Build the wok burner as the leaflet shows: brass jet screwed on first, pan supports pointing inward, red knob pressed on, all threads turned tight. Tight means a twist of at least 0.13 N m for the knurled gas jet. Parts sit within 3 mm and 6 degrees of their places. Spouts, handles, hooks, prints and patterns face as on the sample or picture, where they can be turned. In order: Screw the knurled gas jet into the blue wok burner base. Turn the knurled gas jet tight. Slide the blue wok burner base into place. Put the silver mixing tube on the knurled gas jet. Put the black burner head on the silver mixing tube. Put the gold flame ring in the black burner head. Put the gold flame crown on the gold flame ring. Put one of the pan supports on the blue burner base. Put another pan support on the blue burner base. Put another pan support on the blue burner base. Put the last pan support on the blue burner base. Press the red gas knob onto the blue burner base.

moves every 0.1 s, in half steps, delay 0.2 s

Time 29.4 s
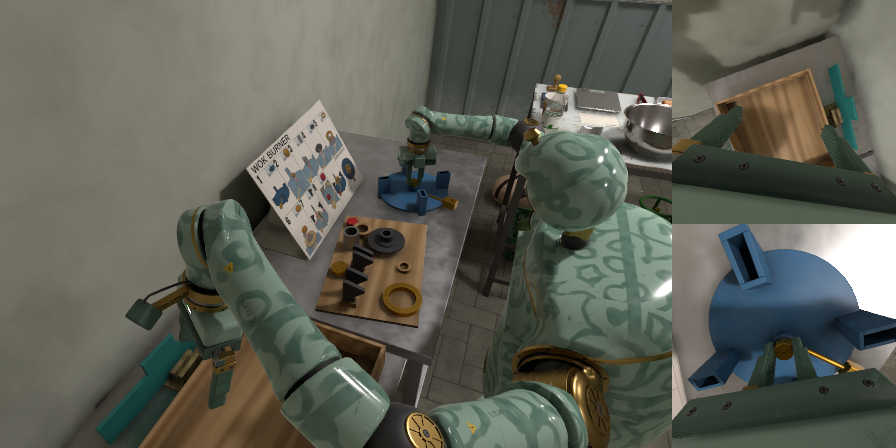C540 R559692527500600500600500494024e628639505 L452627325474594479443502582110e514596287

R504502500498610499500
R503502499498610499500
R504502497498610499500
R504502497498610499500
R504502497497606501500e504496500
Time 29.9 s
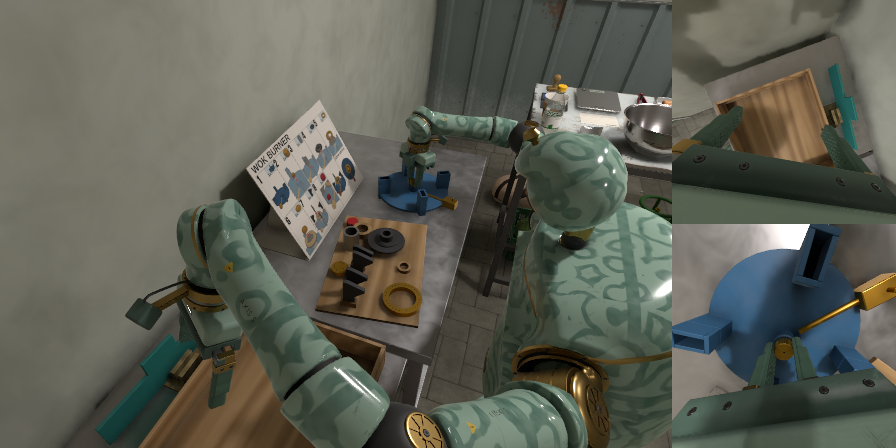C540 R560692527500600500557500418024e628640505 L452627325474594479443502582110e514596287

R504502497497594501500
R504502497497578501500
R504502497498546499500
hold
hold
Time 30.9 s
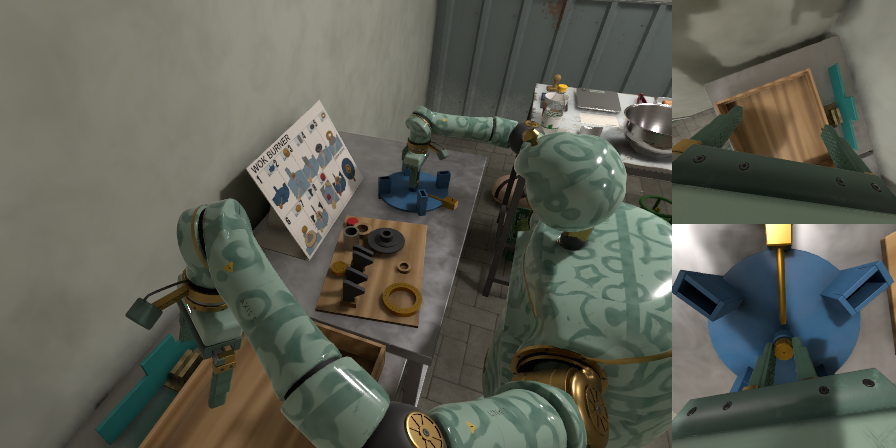C540 R560693527500600501454501411036e629640505 L452627326474594479443502582110e514596287

R501498498499482502500
R501498498500452500500
R500498500500424500500
R500498500500404500500
R500498500500394500500
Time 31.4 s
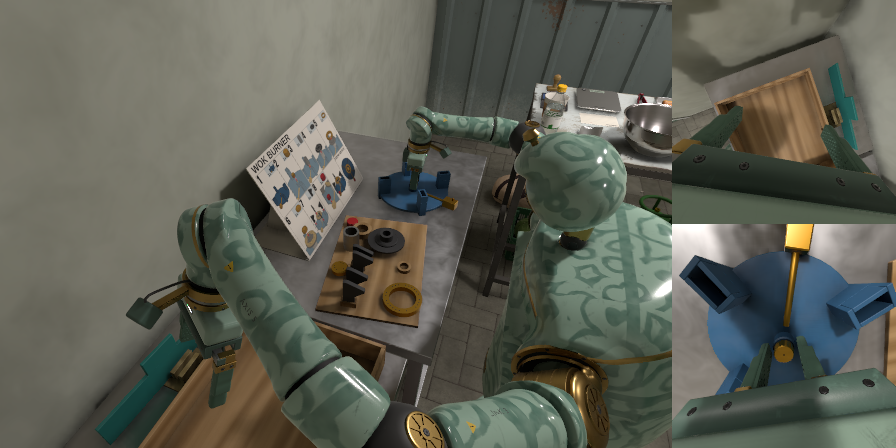C540 R560693526500600500476500403036e629640505 L452627326474594479443502582110e514596287

R500500500502390501500
R500500500502390501500
R500498500502390501500
R500498500500390500500
R501498498500390500500
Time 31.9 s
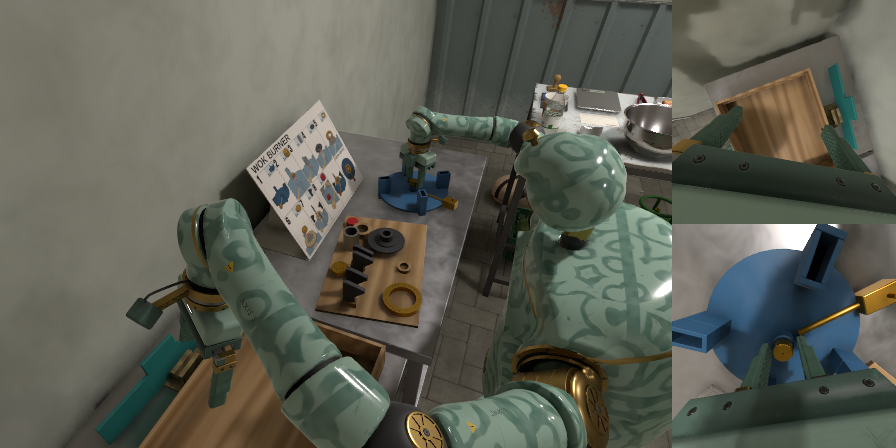C540 R560693527500600500568500427036e629640505 L452627326474594479443502582110e514596287

R501498498502388501500
R502498501502388501500
R502500501502390501500
R500500500502390501500
R500498500502390501500e500490500
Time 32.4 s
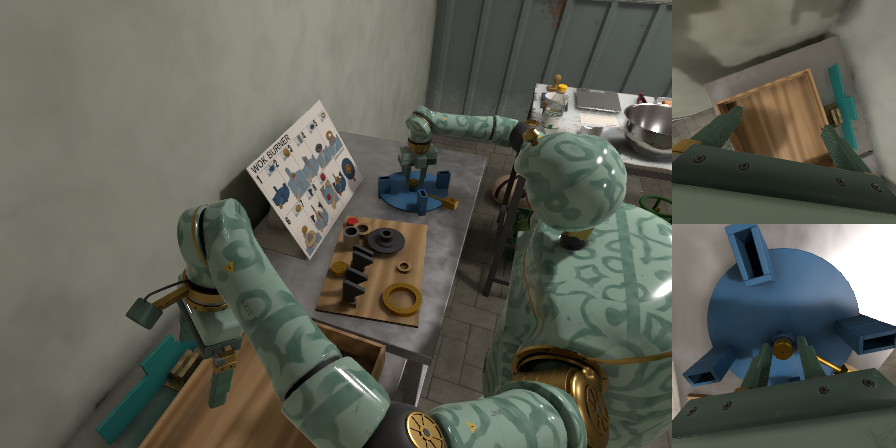C540 R560692527500600500599500511036e629639505 L452627326474594479443502582110e514596287

R500498500500390500500
R501498498500390500500
R501500498502390501500
R500498500502388501500
R502498501502388501500
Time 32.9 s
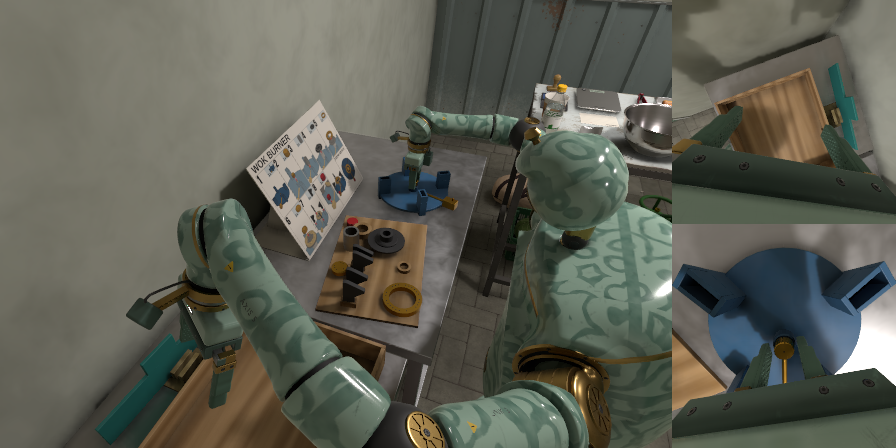C540 R560692526500600500534500594036e628638505 L452627326474594479443502582110e514596287

R502498501500390500500
R500500500501390498500
R500500500503390499500
R501498498502390501500
R503498499500398500500
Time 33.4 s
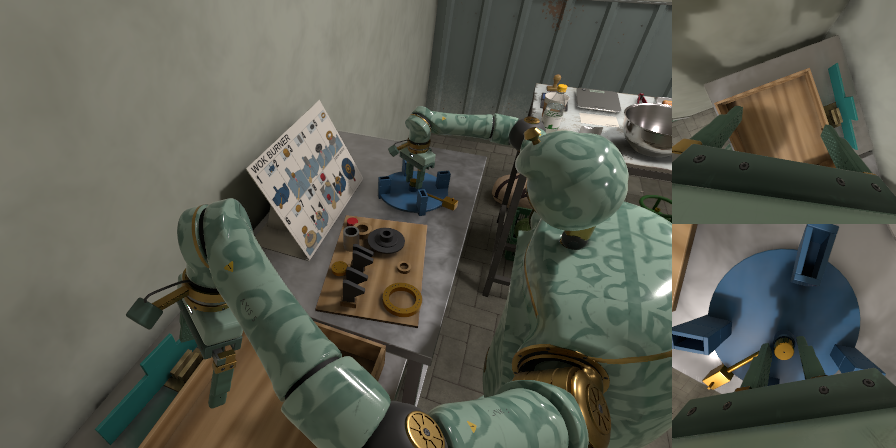C540 R560693527500600500437500577036e628637505 L452627326474594479443502582110e514596287

R500498500500410500500
R500500500500438500500
R500500500500472500500
R503498499500492500500
hold
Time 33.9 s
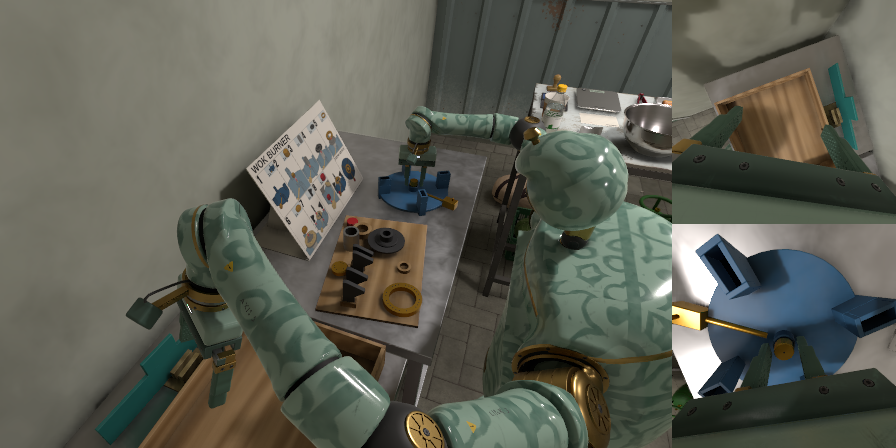C540 R560693527500600500401500512036e629637505 L452627326474594479443502582110e514596287

R500498500500502500493
R500500500
R500500500500500500500
R501500498500500500493
R501498498
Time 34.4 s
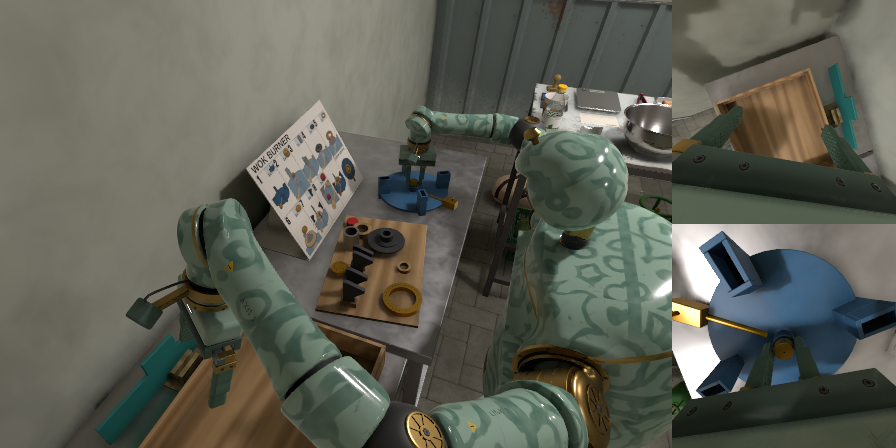C540 R560692527500600500401500511029e629637505 L452627326474594479443502582110e514596287

R501498498500500500493
hold
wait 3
R501498498500530500507
R501498498500564500500
R500498500500590500500e500496500
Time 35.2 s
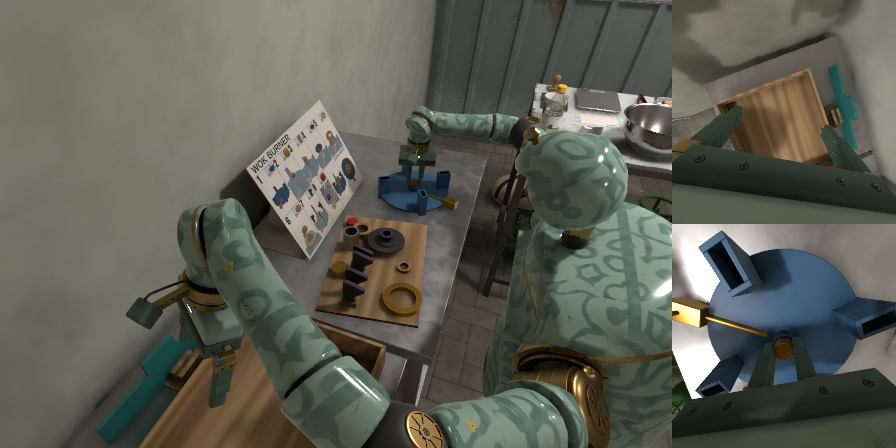C540 R560692527500600500401500511024e629637505 L452627326474594479443502582110e514596287

R500498500500604500500
R500498500500610500500
R502500501497610501500
R502500501497610501500
R502500501500612500500
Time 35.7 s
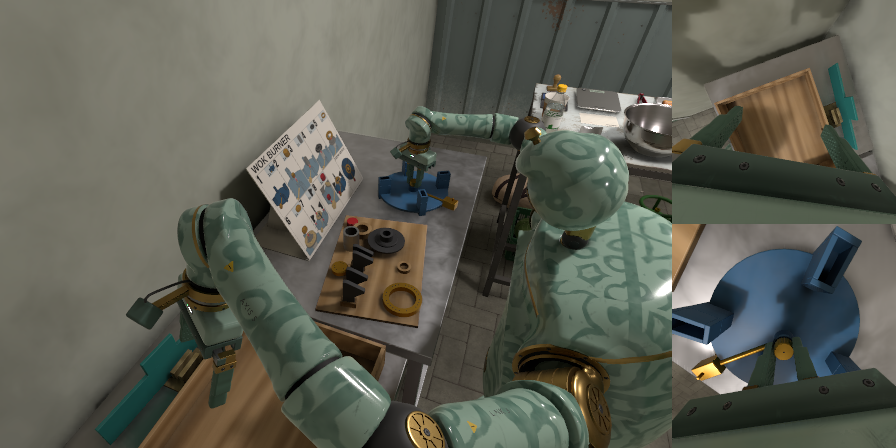C540 R560692527500600501440500580024e628637505 L452627326474594479443502582110e514596287

R502500501498612499500
R501500503498612499500
R501500503500610500500
R501500503500612500500
R504500502500612500500e502494501
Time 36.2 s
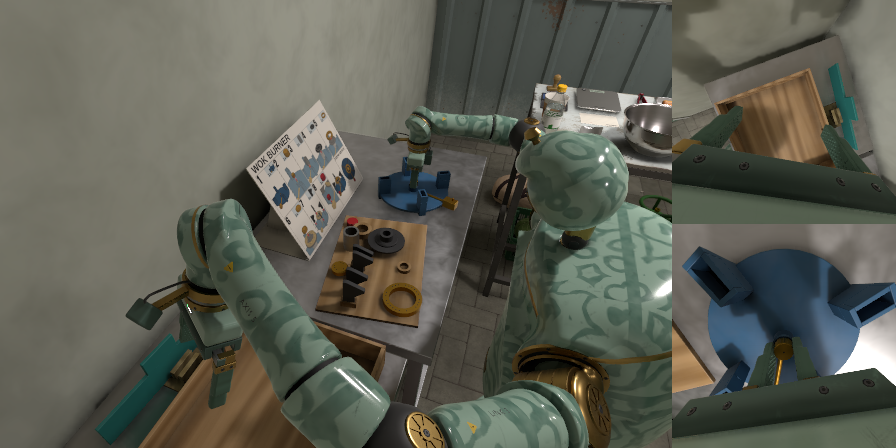C540 R560693527500600500537500593024e628638505 L452627325474594479443502582110e514596286

R504500502499612502500
R504500502499612502500
R504500502497612501500
R504500502497610501500
R504500502500608500500
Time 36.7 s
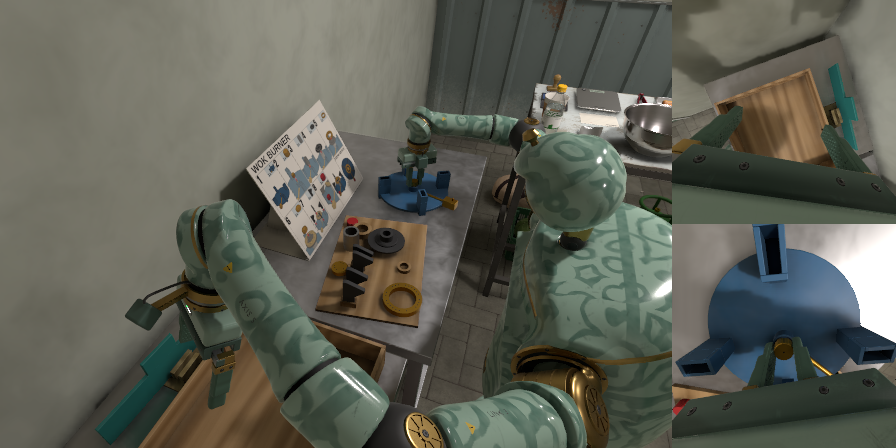C540 R560693527500600500599500515024e629638505 L452627325474594479443502582110e514596287

R504500500500592500500
R504500500500572500500
R504500500500542500500
R504500500500518500500
hold
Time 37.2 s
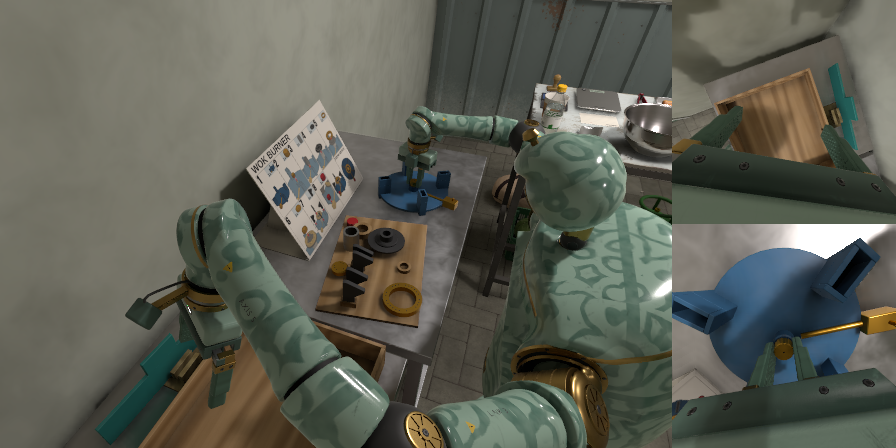C540 R560693527500600500575500433024e629639505 L452627326474594479443502582110e514596287

hold
R504500500500520500504
R504500500498542499500
R504500500498550499500
R503500499500546500500
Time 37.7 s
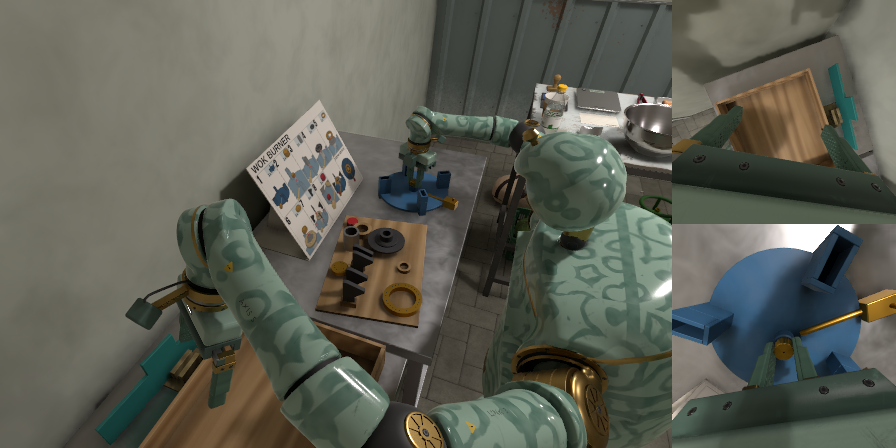C540 R560693527500600500568500426024e629640505 L452627326474594479443502582110e514596287

R503500499498530499500
R503500499498514499500
hold
hold
R503500499500520500500
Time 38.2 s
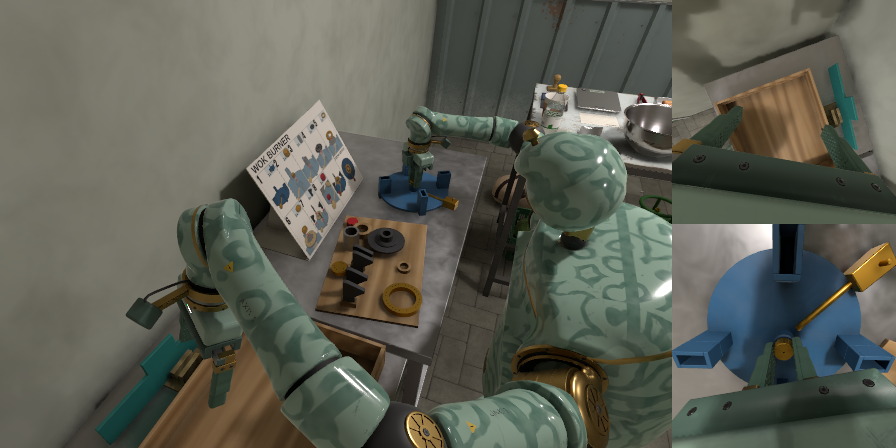C540 R560693527500600500536500407024e629640505 L452627326474594479443502582110e514596287

R503500499498542499500
R503500499498550499500
R503500499498546499500
R503500499498530499500
R503500499498514499500
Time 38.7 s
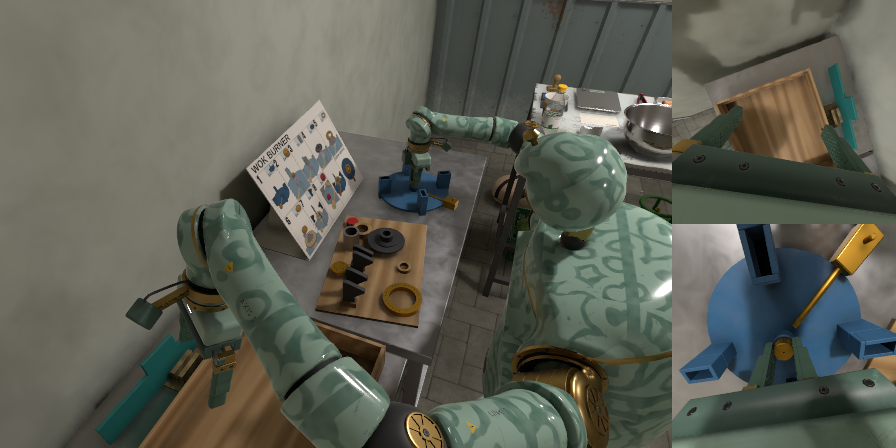C540 R560693527500600501512501401024e629640505 L452627326474594479443502582110e514596287

hold
hold
R503500499498520499500
R503500499498542499500
R502500496498550499500
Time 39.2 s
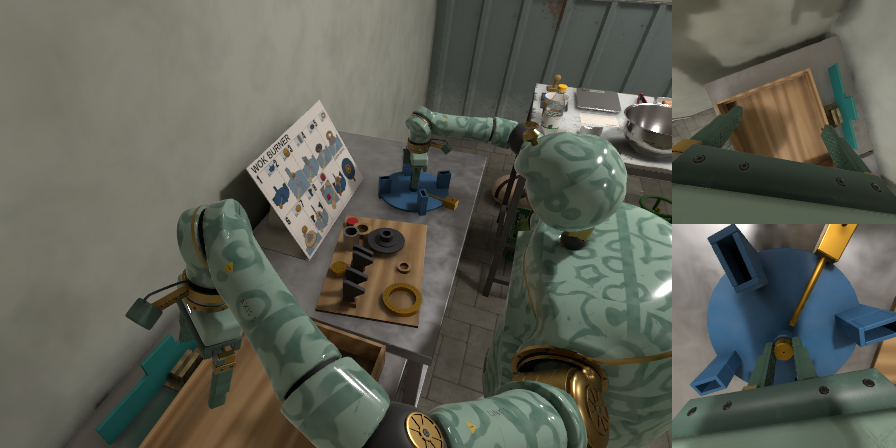C540 R560693527500600501497501400024e629641505 L452627326474594479443502582110e514596287

R502500496497548501500
R502500496497532501500
R502500496497514501500
hold
hold
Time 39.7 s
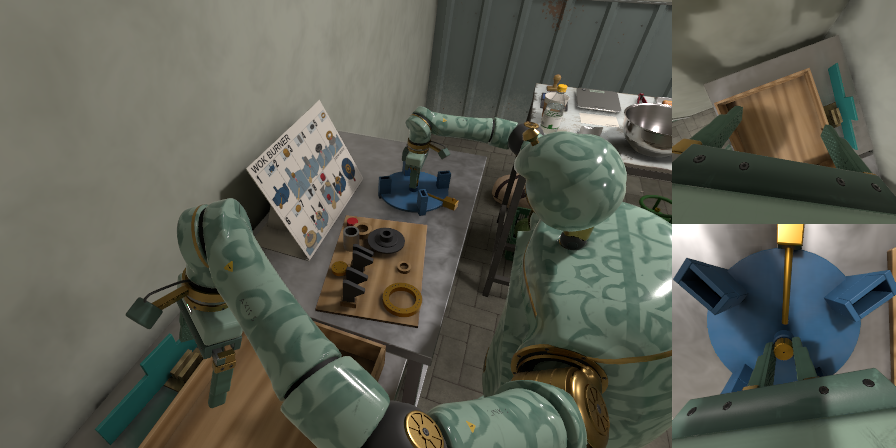C540 R560693527500600501462501407024e629641505 L452627326474594479443502582110e514596287

R501500498497500501511
hold
hold
hold
R501498498500494500500
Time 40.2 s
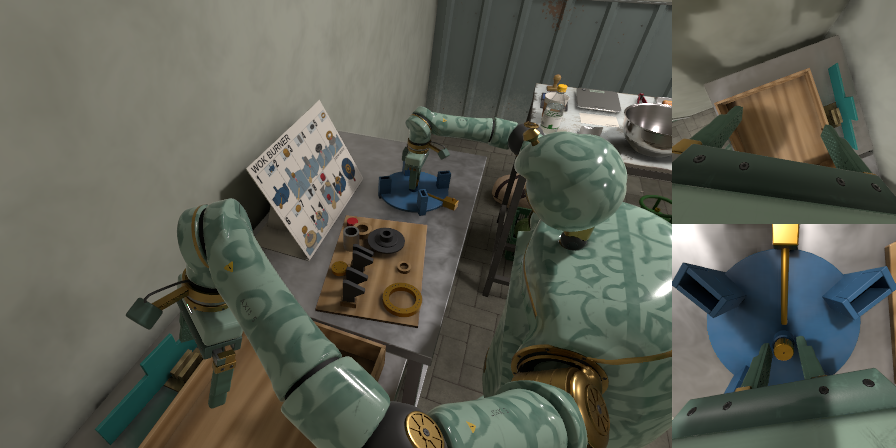C540 R560693527500600500459500409035e629641505 L452627326474594479443502582110e514596287

R501498498500468500500
R502498501500440500500
R502500501502418501500
R500500500502408501500e500492500
R500498500500404500500
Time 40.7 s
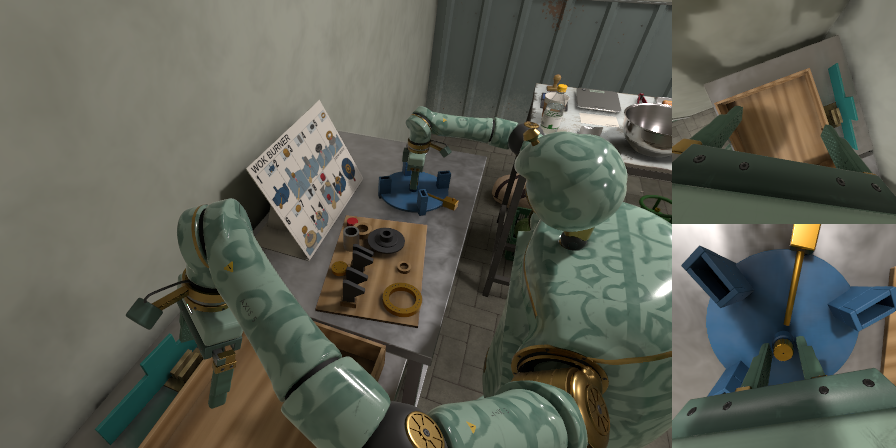C540 R560693527500600500481500402035e629641505 L452627326474594479443502582110e514596287

R501498498500402500500
R501498498502402501500
R500498500502402501500
R500498500502402501500
R500498500500402500500
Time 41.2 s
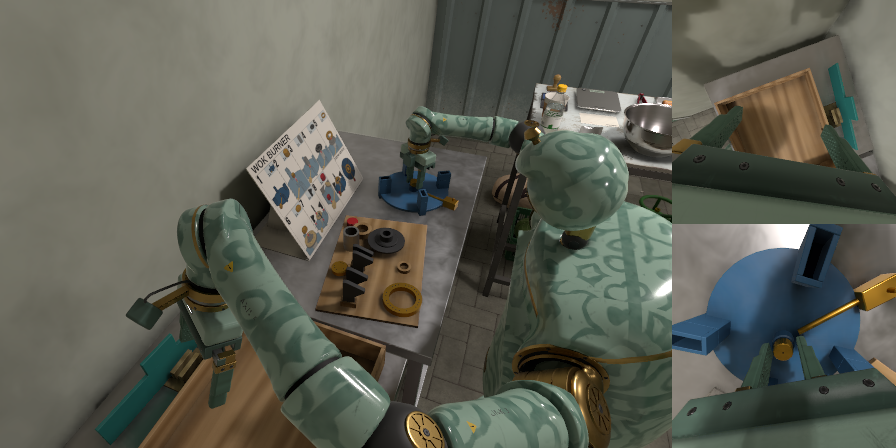C540 R560693527500600500564500423035e629640505 L452627326474594479443502582110e514596287

R500498500500404500500
R500500500502404501500
R502500501502402501500
R503498499502404501500
R501498498500412500500
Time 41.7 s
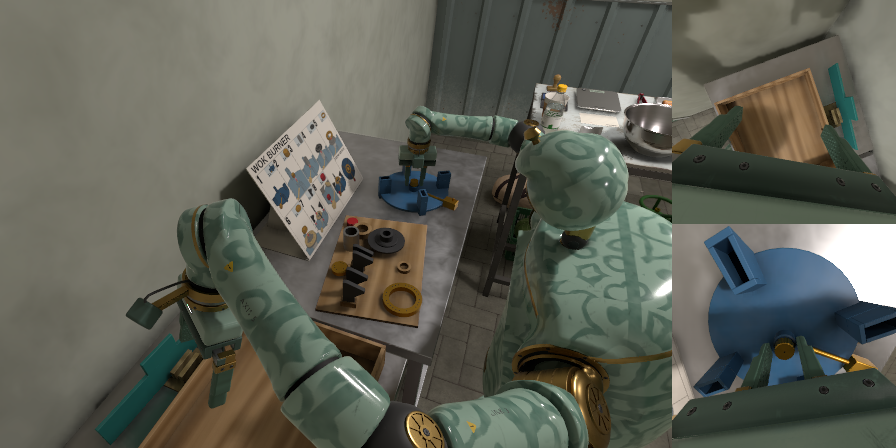C540 R560693527500600500600500494035e629639505 L452627326474594479443502582110e514596287

R500498500500424500500
R500498500500454500500
hold
hold
R503500499500502500493
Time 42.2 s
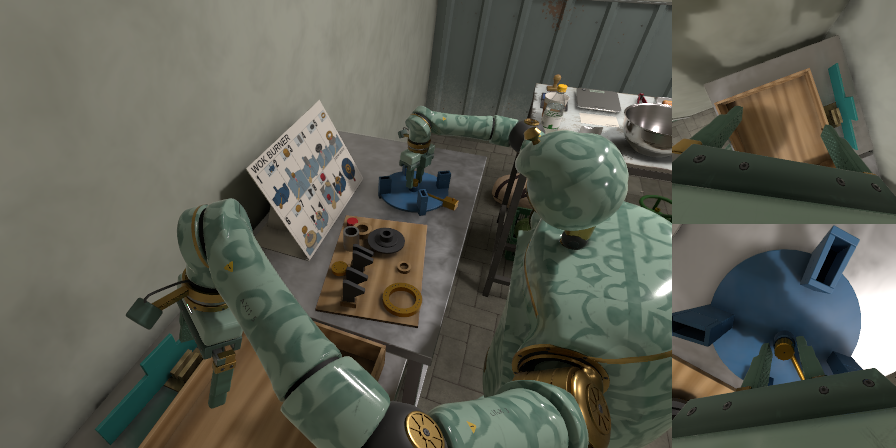C540 R560692527500600500575500566035e629639505 L452627326474594479443502582110e514596287

hold
R500500500500500500493
hold
R500498500502500501493
hold
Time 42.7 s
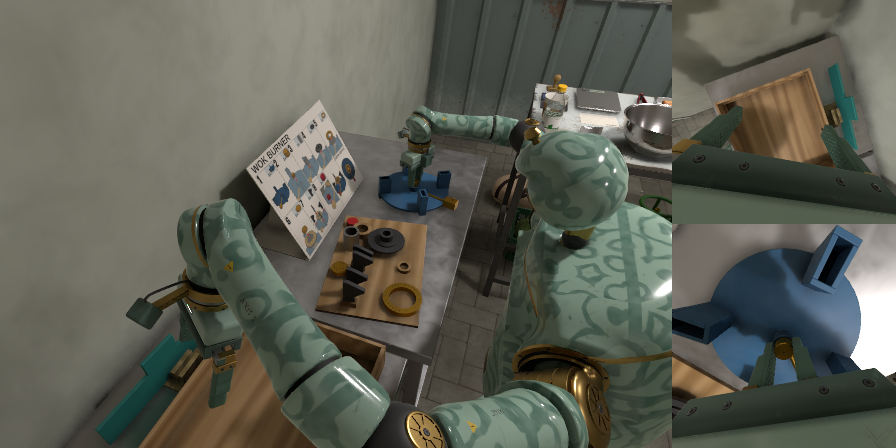C540 R560693527500600500574500568024e629639505 L452627326474594479443502582110e514596287

hold
R500498500500500500504
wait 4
R500498500500530500500
R500500500500564500500e500496500
R500500500500582500500
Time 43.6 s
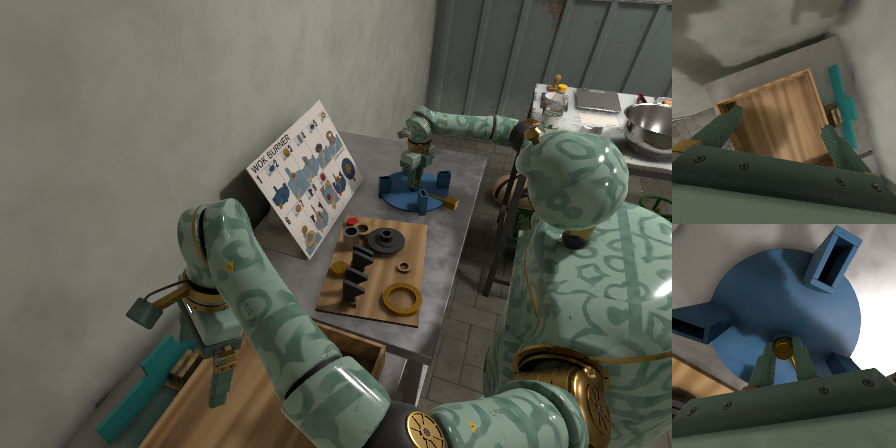C540 R560693527500600500573500568024e629639505 L452627326474594479443502582110e514596287

R503500499500590500500
R503500499498596499500
R503500499498596499500
R503500499500594500504
R503500499500592500500
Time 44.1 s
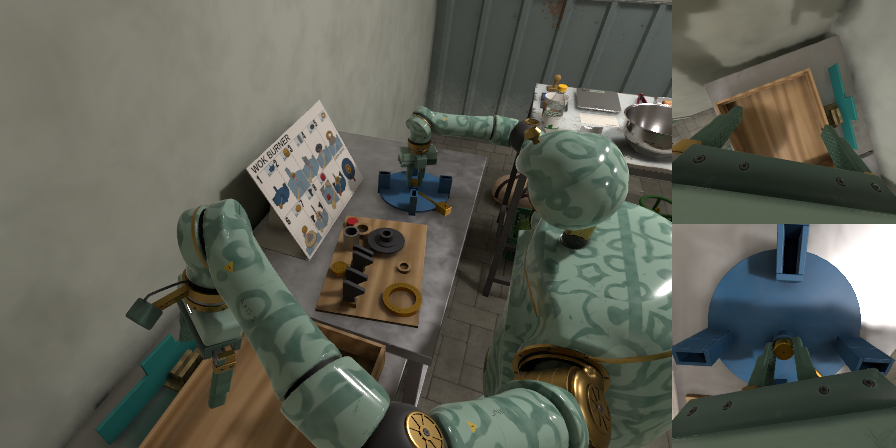C540 R560693527500600500600500503025e629639505 L452627326474594479443502582110e514596286

R503500499499586502500
R501500498499570502500
R501500498499546502500
R500500500499522502500
hold
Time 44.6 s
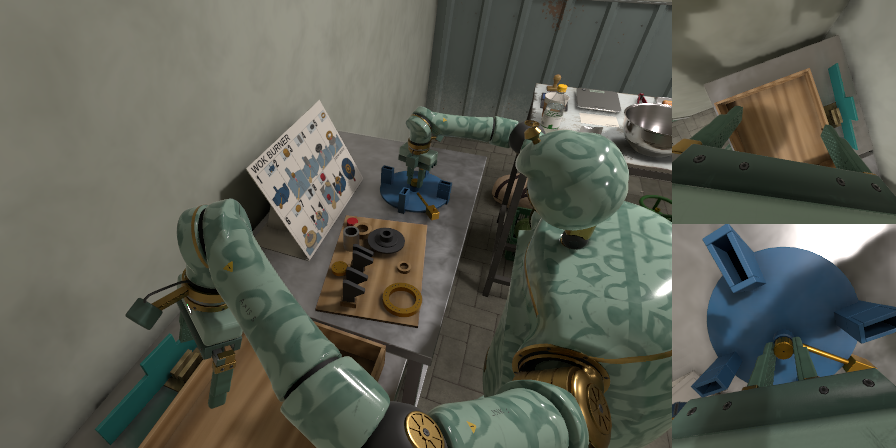C540 R560693527501600500575500434025e629640505 L452627326474594479443502582110e514596286

hold
R500502500
R500504500500506500500
R500504500500524500500
R500504500500542500500
R500504500499552502500
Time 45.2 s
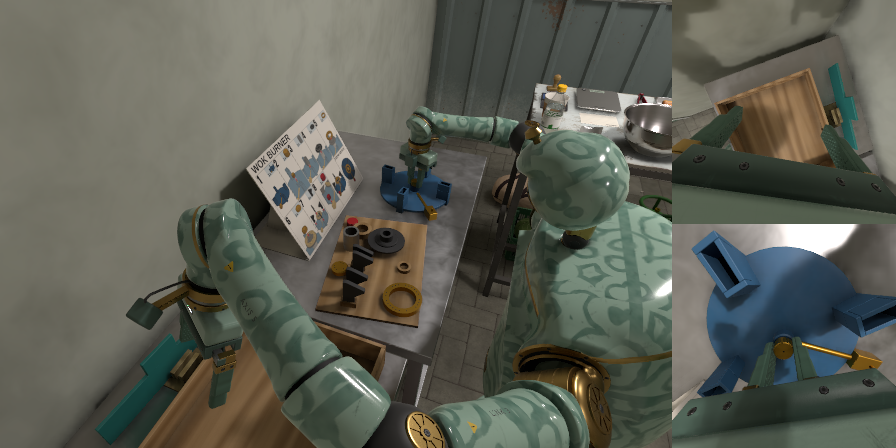C540 R560693527500600500568500427024e629640505 L452627325474594479443502582110e514596286

R500504500499550502500
R501504498500534500500
R499504497500518500500
hold
hold
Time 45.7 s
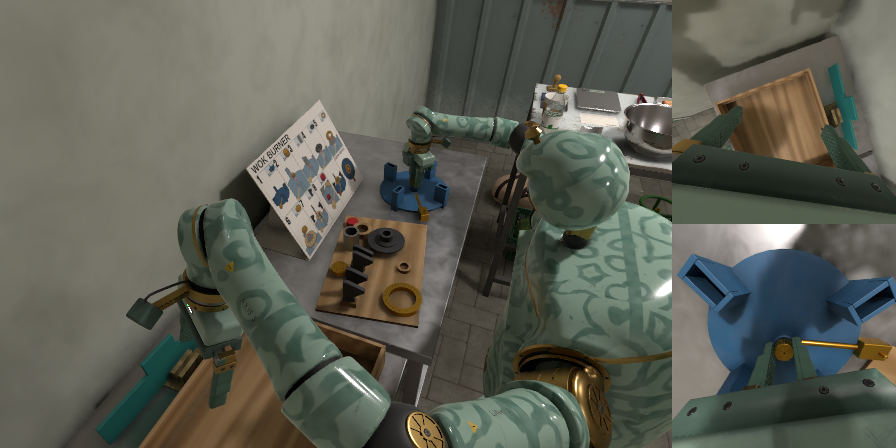C540 R560693527500600500539500408024e629640505 L452627326474594479443502582110e514596286

R498502499499502502514
R498496499
R498484499
R499470497500498500500e499484502
R492456486500486500500e490484501
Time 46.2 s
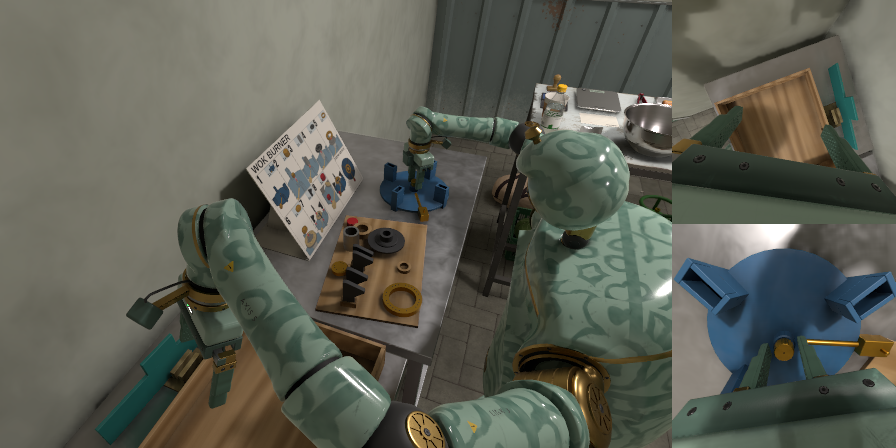C540 R560693527500600500535500406038e629641505 L452627326474594479443502582110e514596286

R479446472500474500500e483484502
R460450453500464500500e467486502
R445460438500456500500
R442474435500456500500
R449490443500462500500
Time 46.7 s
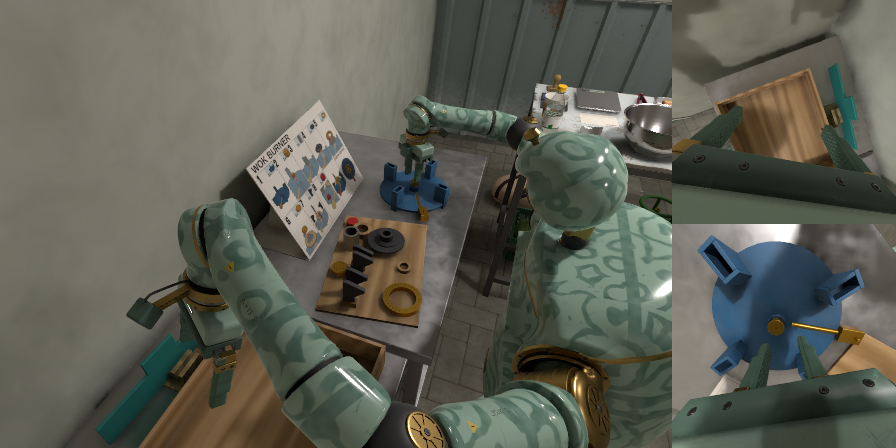C540 R555682521500600500550500414038e625637505 L452627326474594479443502582110e514596287

R466508461500474500500
R484520480500484500500
R495518493500492500500
hold
hold
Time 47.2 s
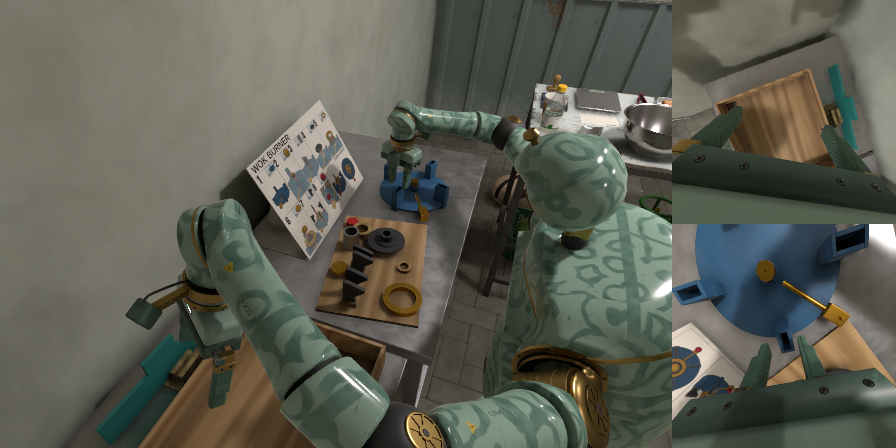C540 R544681509500600500573500432038e615637505 L452627326474594479443502582110e514596287

hold
hold
R503508499
R503518499
R501522498500498500500
R501522498
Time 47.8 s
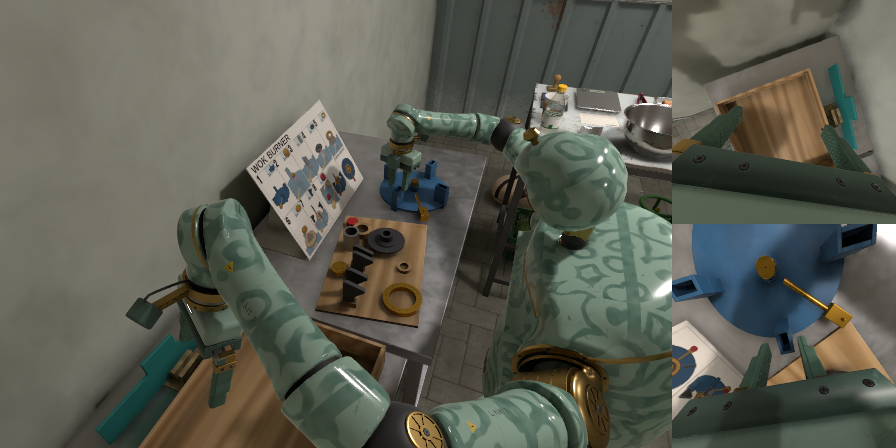C540 R544682509500600500574500433038e615637505 L452627326474594479443502582110e514596287

R501522498
R501522498
R500518500499498502500
R502512501
R502506501
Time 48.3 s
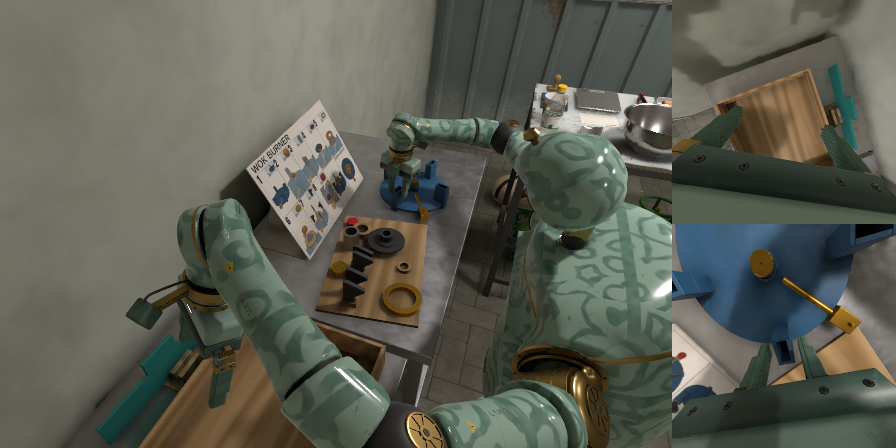C540 R544688508500600500575500434038e616639505 L452627326474594479443502582110e514596287

hold
hold
R501498498500500500462
hold
hold
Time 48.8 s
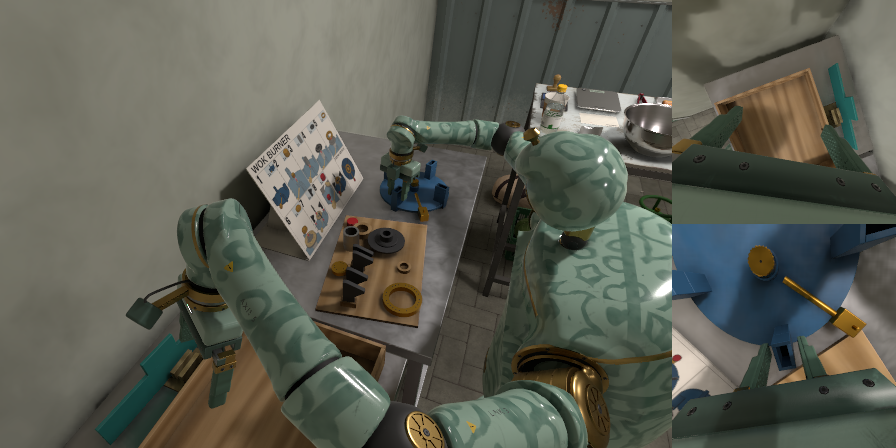C540 R544690508500600500575500434038e616640505 L452627326474594479443502582110e514596287

hold
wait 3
R505500496500494500500
R510500494500488500500
R515500490500480500500
R521500486502472501500
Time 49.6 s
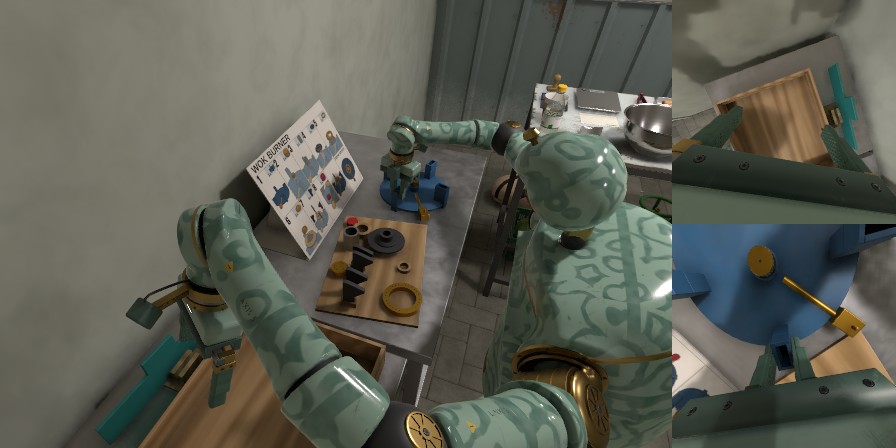C540 R544690508500600500577500436021e616640505 L452627326474594479443502582110e514596287

R525500484503464499500
R527498487503462499500
R529498488503462499500
R530498491503462499500
R530498491504462500500
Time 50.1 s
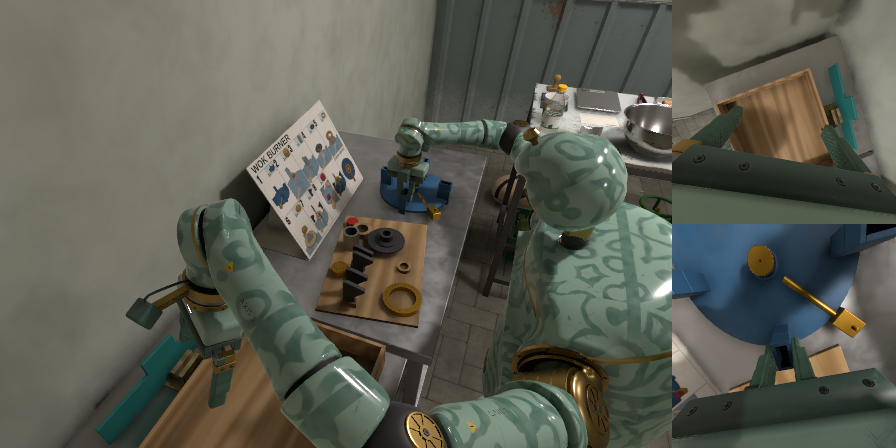C540 R550690504500600499591500458022e621640506 L452627326474594479443502582110e514596287

R529498493504464500500
R530498496504464500500
R530498498504464502500
R530498500504466502500
R524498502504470502500
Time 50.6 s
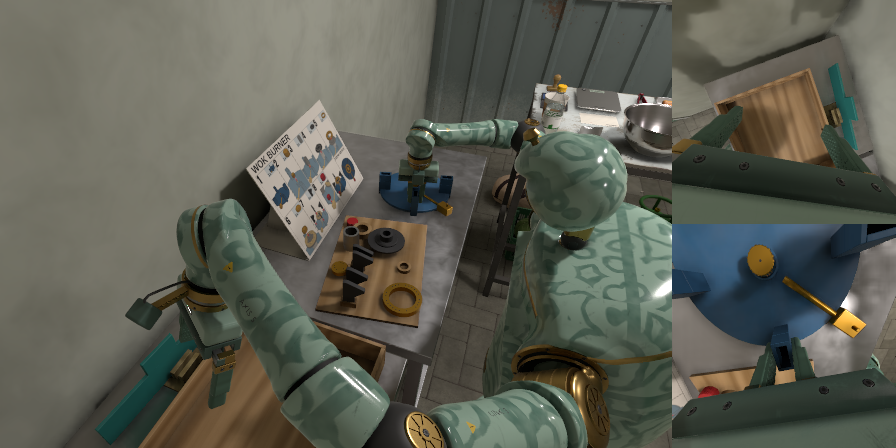C540 R558691502500600499599500488021e629639505 L452627326474594479443502582110e514596287

R520496502504476502500
R512496502504482502500
hold
hold
hold
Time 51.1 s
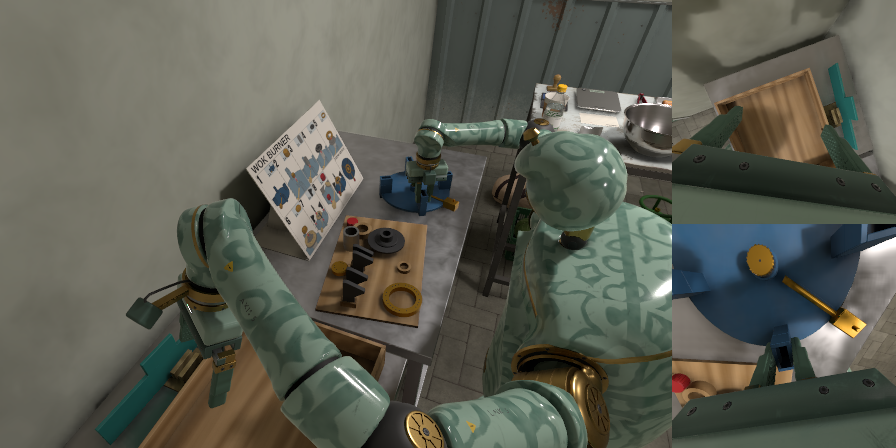C540 R563691502501600499600500509021e634638504 L452627326474594479443502582110e514596287

R500496500504498502514
R500496500
hold
hold
R502492501
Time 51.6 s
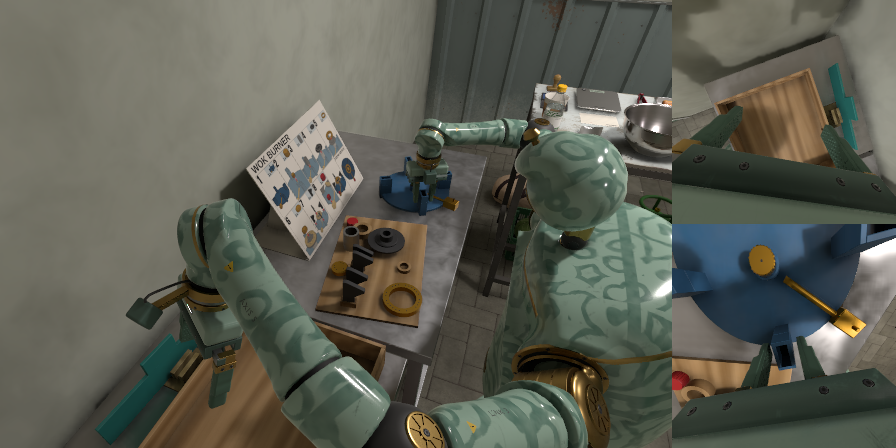C540 R563690502500600500599500510035e635638504 L452627325474594479443502582110e514596287

R500480500
R496462495
R490448490
R469448477500498500500
R441462457500496500500
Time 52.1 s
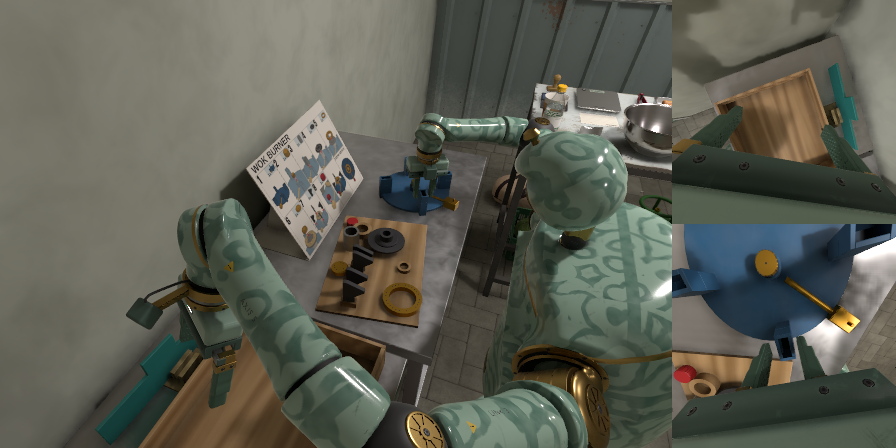C540 R562685502500600500599500510035e634638504 L452627326474594479443502582110e514596287

R421476444500496500513
R415486438500496500500
R414490440500494500515e404488493
R415494438e403490486
R415496438500496500505
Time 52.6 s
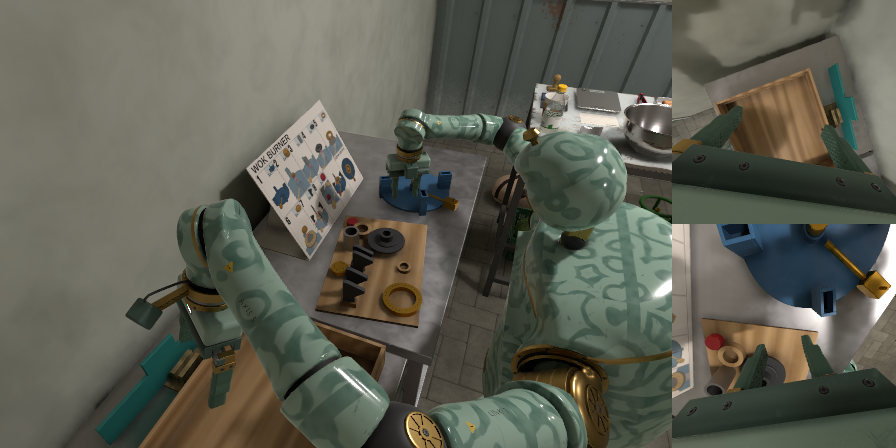C540 R546677491500600500599500513048e616636505 L452627326474594479443502582110e514596287

R415500438500496500500
R414504440499494502500
R417506439499494502500
R421510444
R429516450499496502500
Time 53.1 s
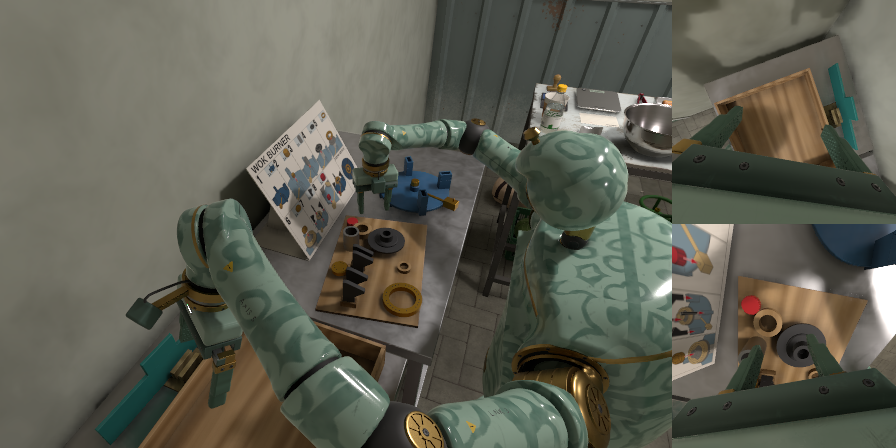C540 R521677473500600500598500519061e589635499 L452627326474594479443502582110e514596287

R449522463
R470526479
R486522492
R496512498
hold
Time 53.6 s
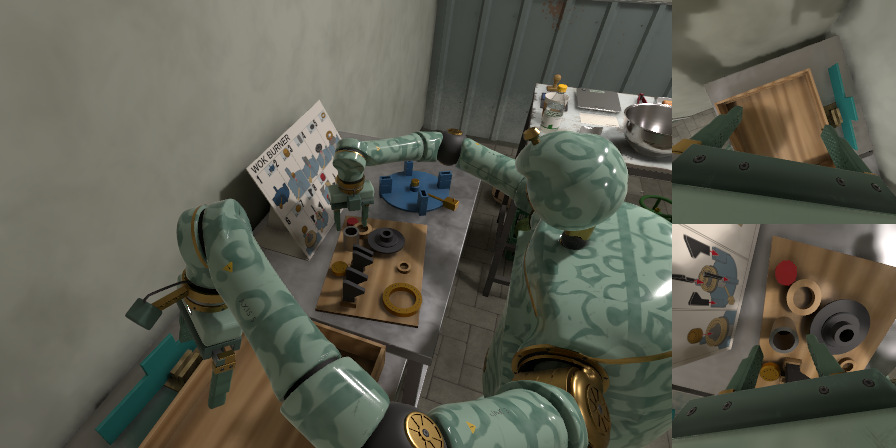C540 R507682463500600500598500521061e573637490 L452627326474594479443502582110e514596287

R502500501
R502500501500498500500
hold
hold
R503508499
R505516498
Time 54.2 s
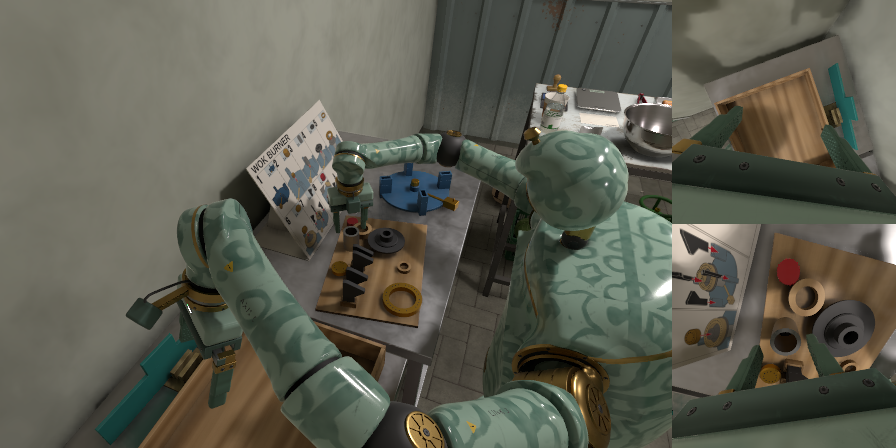C540 R506683463500600500598500522061e573638489 L452627326474594479443502582110e514596287

R504524500
R503528499
R503530499
R502528501
R500518500
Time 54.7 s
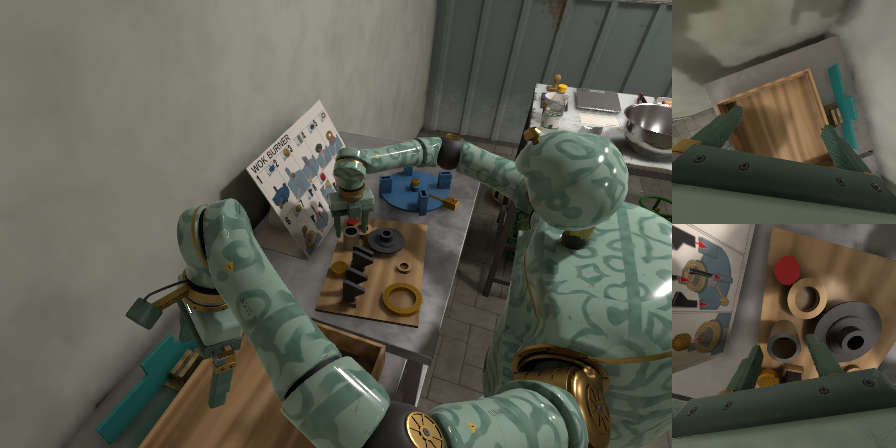C540 R507688463500600500598500522061e573641490 L452627326474594479443502582110e514596287

R500510500
hold
hold
R501498498502500501460
R501500498502500501460
